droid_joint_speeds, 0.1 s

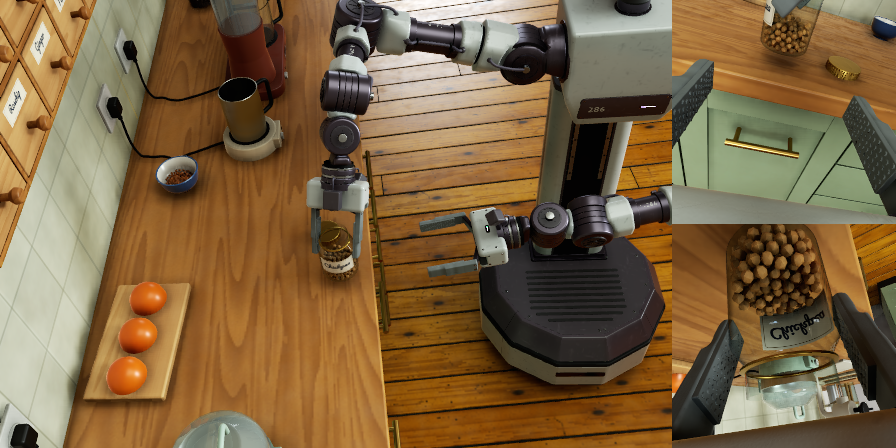R joints 6 108 -3 97 -58 6 -67, 486 -597 87, 55 -10 -83, 18 98 1, 69. L joints 72 -12 -93 76 0 -6 -107, 461 -418 59, 12 -99 -10, -99 -12 0, 104. Torso joints 618. Camera 1323 -406 1118, -65 -14 -74, -7 99 -13

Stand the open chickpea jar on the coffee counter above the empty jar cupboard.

[-0.70, 0.13, 0.22, -0.89, 0.28, 0.29, -0.11, 0.43, 0.00, 0.00, 0.00, 0.00, 0.00, 0.00, 0.00, 0.00, 0.000]
